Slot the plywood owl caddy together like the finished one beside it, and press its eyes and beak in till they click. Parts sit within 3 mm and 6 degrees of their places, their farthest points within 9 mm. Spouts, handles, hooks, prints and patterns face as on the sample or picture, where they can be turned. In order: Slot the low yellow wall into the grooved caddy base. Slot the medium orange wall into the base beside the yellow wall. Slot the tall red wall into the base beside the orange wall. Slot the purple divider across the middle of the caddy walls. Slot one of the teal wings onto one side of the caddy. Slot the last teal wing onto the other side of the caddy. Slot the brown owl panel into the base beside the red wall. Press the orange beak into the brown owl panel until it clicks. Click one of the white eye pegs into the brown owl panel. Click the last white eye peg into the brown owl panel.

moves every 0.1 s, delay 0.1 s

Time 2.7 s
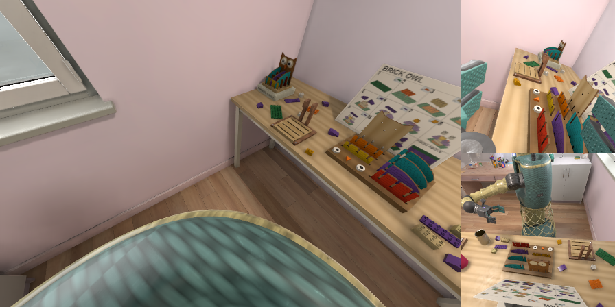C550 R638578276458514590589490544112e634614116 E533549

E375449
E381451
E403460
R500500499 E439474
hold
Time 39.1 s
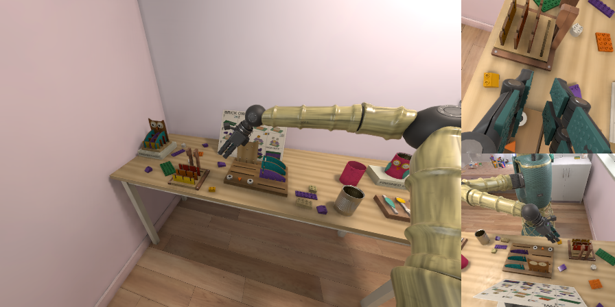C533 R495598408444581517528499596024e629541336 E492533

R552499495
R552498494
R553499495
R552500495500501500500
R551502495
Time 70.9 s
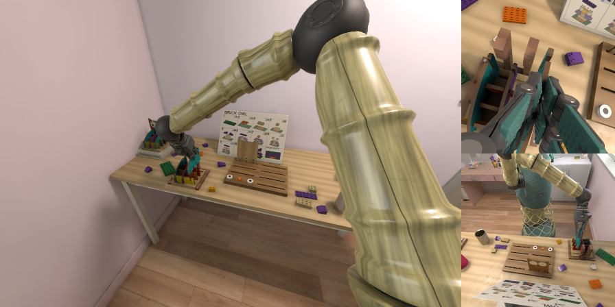C533 R452602407514582556597501475005e541495336 E492533

R498510502500501500500
R498513502
R499513500
R500514499
R501515500
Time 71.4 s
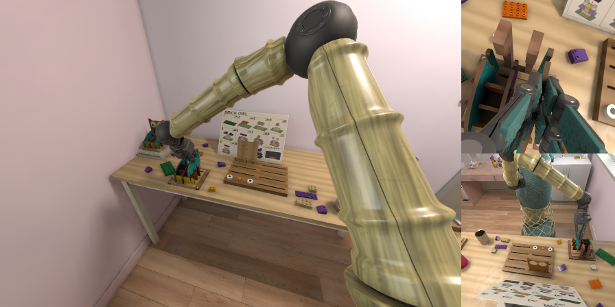C533 R451607408514582556597501474005e539497337 E492533

R500515500
R500515500
R500514500
R500514500
R500512500
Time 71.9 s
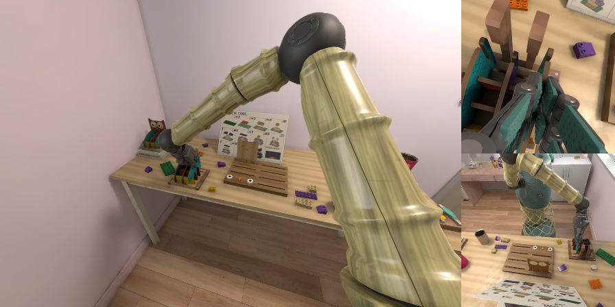C533 R452615408514582555597501474005e537501340 E492533

R500511500
R500509500
R500508500
R500508501
R500507501
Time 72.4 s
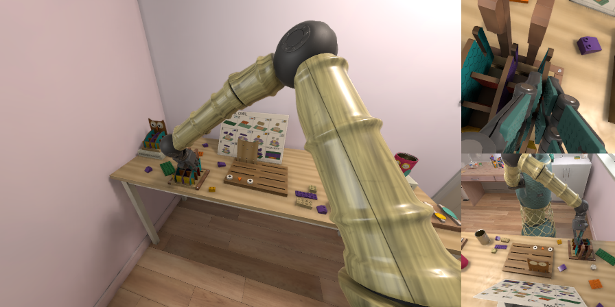C533 R452620408514582555597501474005e535503341 E492533

R500507501
hold
hold
R500504500500500500510
R500502500
R500499500
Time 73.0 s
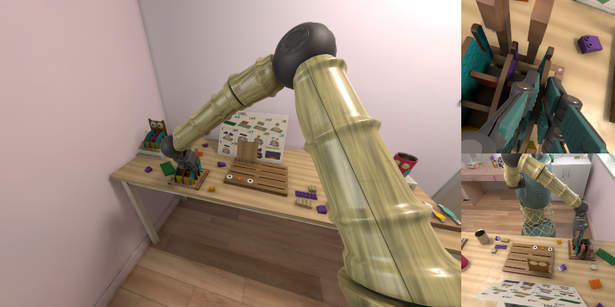C533 R452621408514582555597501474016e535503342 E492533

hold
hold
hold
hold
hold
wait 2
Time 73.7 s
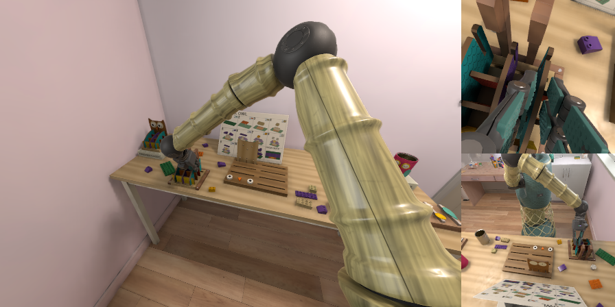C533 R452620408514582555597501474016e535503341 E492533

R499500500
hold
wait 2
R500493499
R499486499
R499475500
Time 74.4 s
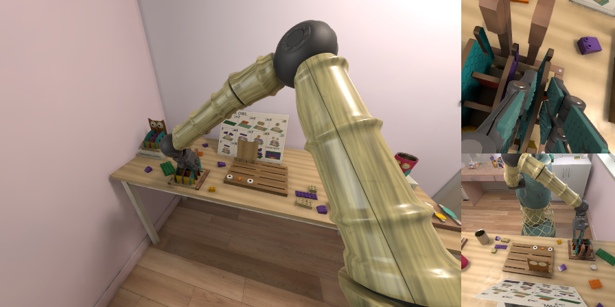C533 R452619407514582555597501474016e535503341 E492533

R502468501500501499500
R510468505500505499500
R519473508500510500508
R525480511500515500500
R527485512500518500500
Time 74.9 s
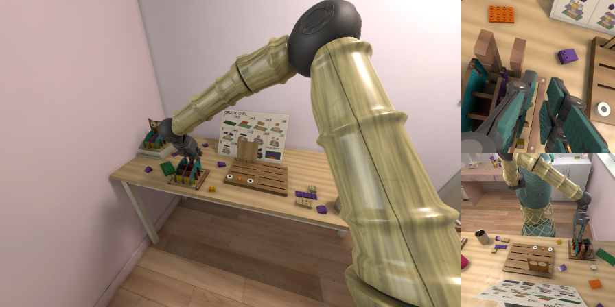C533 R457604410520582554593501464020e540497337 E492533

R526487512500519500500
R527489512500519500500
R528490513500519499500
R529490513500519499500
R528491512500519500500
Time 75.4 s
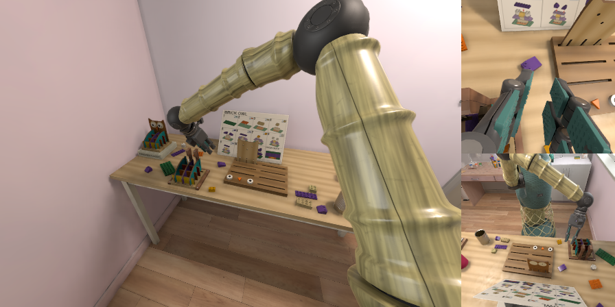C533 R472598417537582543575500434024e542496336 E492533

R528491512501519500500
R529491512501519499500
R528492512500519499500
R528492512500519500500
R528492513500519500500
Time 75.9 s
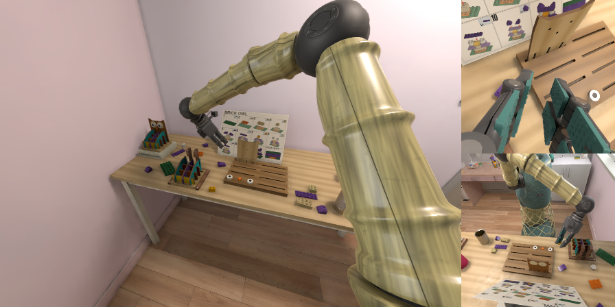C533 R487593423550582528548500412024e544497338 E492533

R528492512500518500500
R528493512500519499500
R528493512500519499500
R528493512500519499500
R528494512500518500500
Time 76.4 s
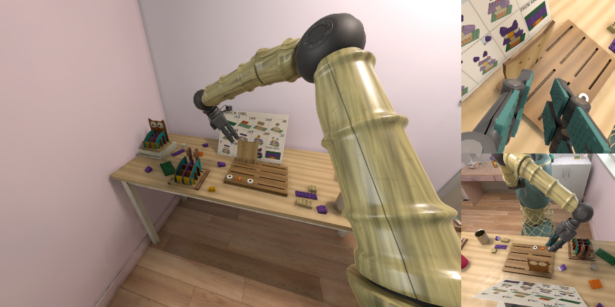C533 R503589430556582508514500401024e546501341 E492533

R529495512500518500500
R529497513500519499500
R528499513500519499500
R526503512500517500500
R525507510500514500500
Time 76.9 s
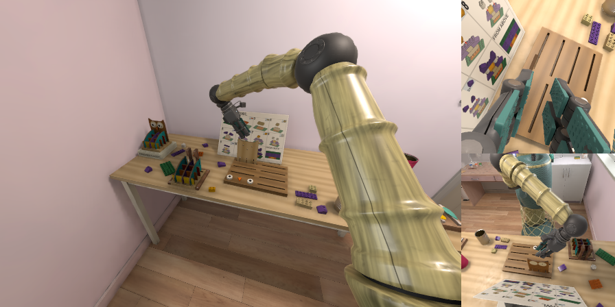C533 R518588436556582488480500402024e549507345 E492533

R517509507500508499500
R507510503501503499500
R501505500
R500501499500500500500
hold
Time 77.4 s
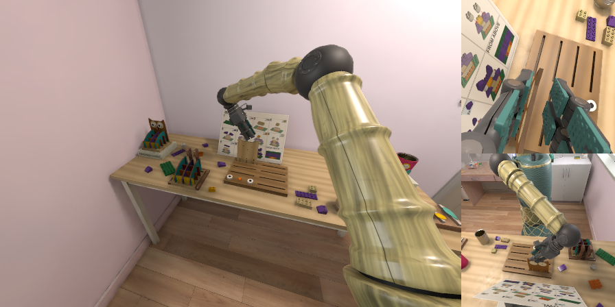C533 R524591439554582483469500405024e551512349 E492533

hold
R500506500
R500513501
R501519501
R500520501
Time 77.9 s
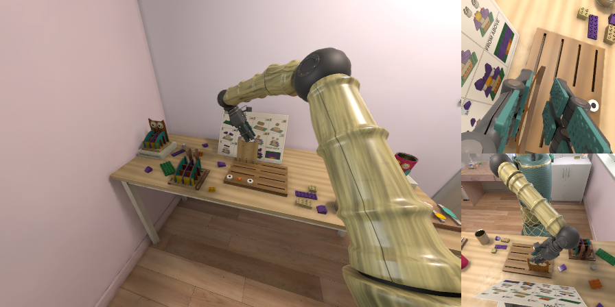C533 R524595439554582482469500405024e551513350 E492533

R500515500
R500511500
R500506500
hold
hold
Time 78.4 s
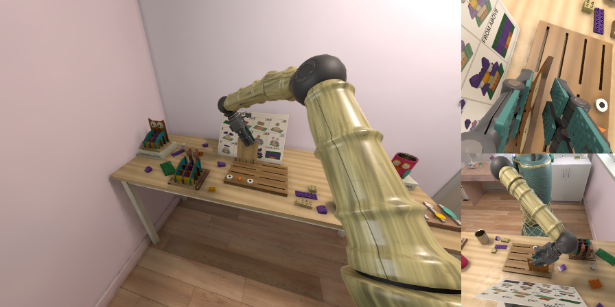C533 R525602439554582482469500405024e551516351 E492533

R500499499500499500476
hold
hold
hold
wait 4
R500493500
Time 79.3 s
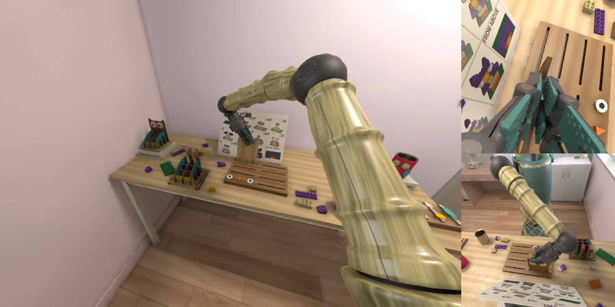C533 R525602439554582483470500405006e551516351 E492533

R500486500
R499476499
R498470499
R495471499500494500500
R491478498500488500500
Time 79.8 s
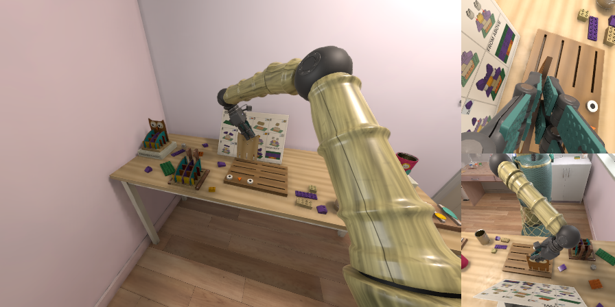C533 R524591439554582483471500404006e551512349 E492533

R487483498500483500500
R485486497500481500500
R485489497500481500500
R485490497500481501500
R484490497500481501500
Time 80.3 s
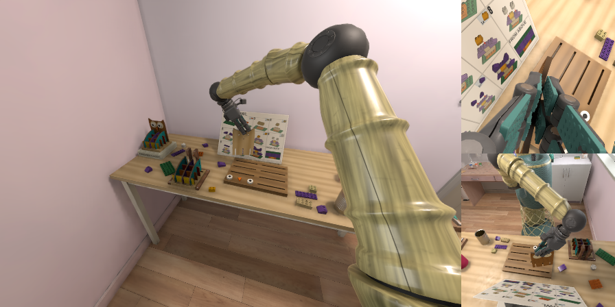C533 R517583438557582502503500400006e551504343 E492533

R484490496500481500500
R483491496500481500500
R483491497500481500500
R484492497500481500500
R483492496500481501500
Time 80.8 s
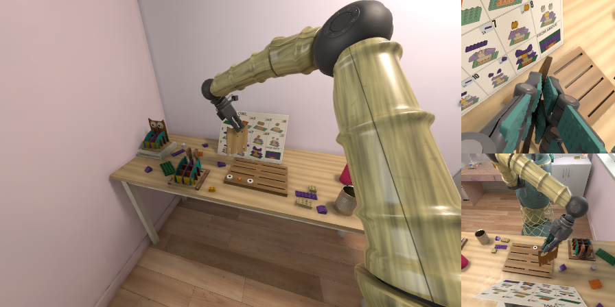C533 R508579436553582522538500408006e553497338 E492533

R483492496500481501500
R483492496500480500500
R483492496500480500500
R483493496500481500500
R482493497500481500500
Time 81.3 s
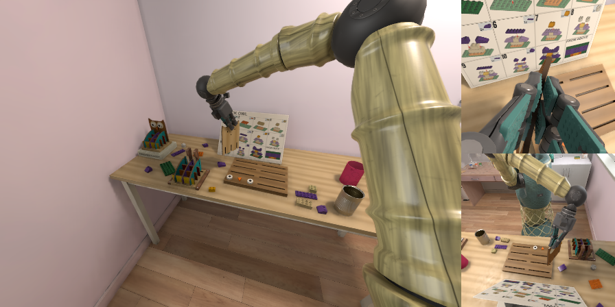C533 R499574434541582540569501428006e558492333 E492533

R483493497500481500500
R482492496500481501500
R483492496500481501500
R482493496500480500500
R482494496500480500500
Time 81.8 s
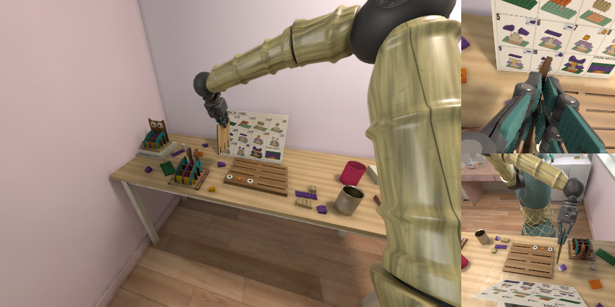C533 R490571433525582552590501456006e565491331 E492533

R482494495500481500500
R483493496500481500500
R482493496500481501500
R482494496500481501500
R483493496500480500500
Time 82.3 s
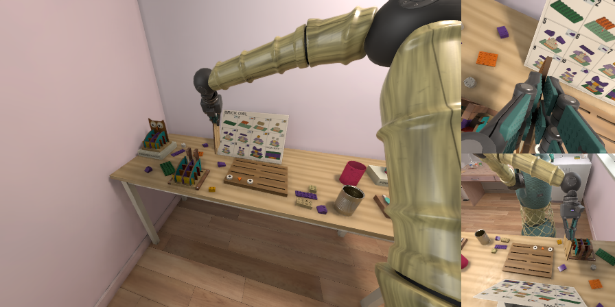C533 R480567430505582558600501491006e572492331 E492533

R483493496500480500500
R482493496500481500500
R482494495500481500500
R482494495500481500500
R482494495500480501500
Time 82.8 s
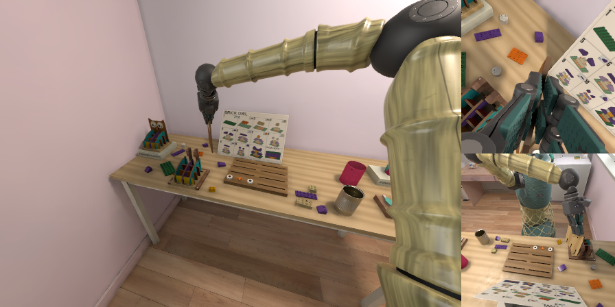C533 R471564428485581556596500527006e580497333 E492533

R482494496499480501500
R482495496499481500500
R482495496500481500500
R481495495501481500500
R482495495500481501500
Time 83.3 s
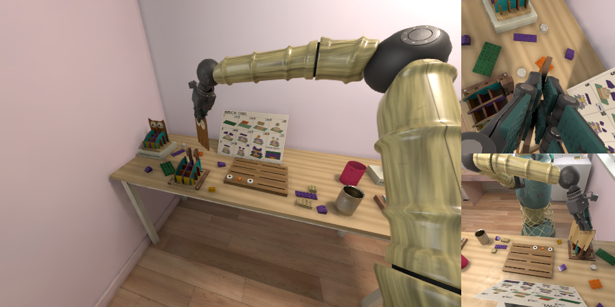C533 R461561426466582547581500559006e584505339 E492533

R482495495500480501500
R482496495500480500500
R482497495500481500500
R481498495500481500500
R481499495500481501500
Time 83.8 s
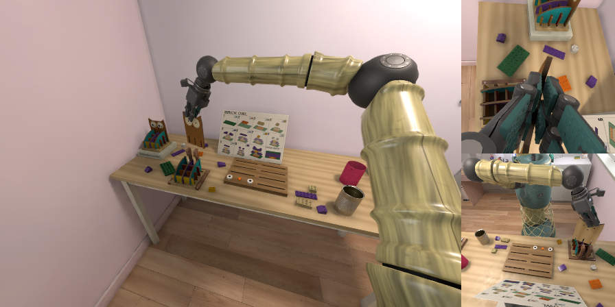C533 R451558423452581532555500584006e584515346 E492533

R481502495500481501500
R483506495500482500500
R488517496500487500500
R493526498500493500500
R498530499500497500500
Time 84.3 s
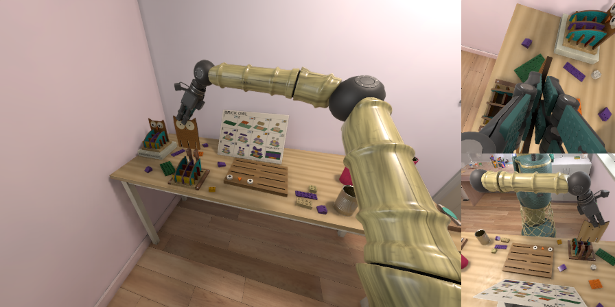C533 R443563422444581517528499596006e580527354 E492533

R499530499
R499522499
R500514499
R501506499
R500502500
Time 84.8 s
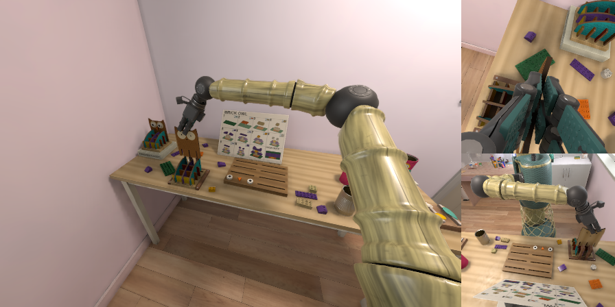C533 R443575421444581516526499596006e581533356 E492533

hold
hold
R501503502
R502507504
R501511503
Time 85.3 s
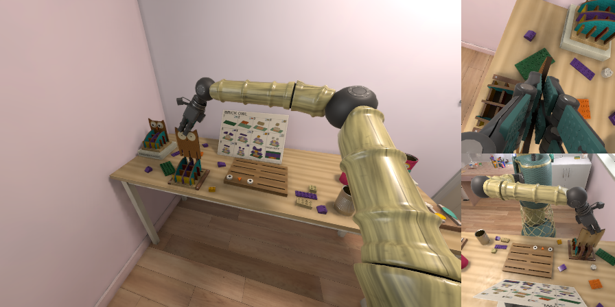C533 R443576422444581516526499596006e581533356 E492533

R500511501
R500511499
R500512500
R500515500
R500516500
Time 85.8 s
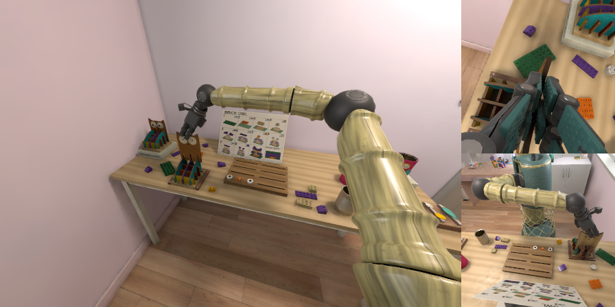C533 R443583423444581516526499596006e581536357 E492533

R500518500
R499520500
R499521500
R499520500
R500518500499500500500
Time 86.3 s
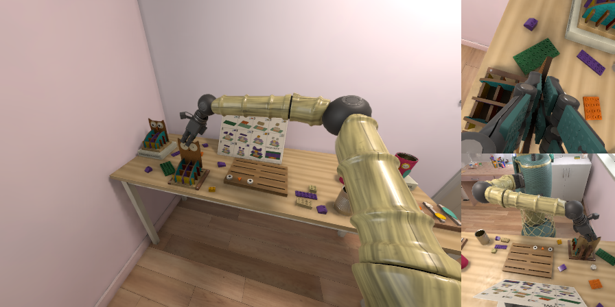C533 R443592423444581516526499596006e582540359 E492533

R500514500
R500511499
R500509499
R499509500
R499509500
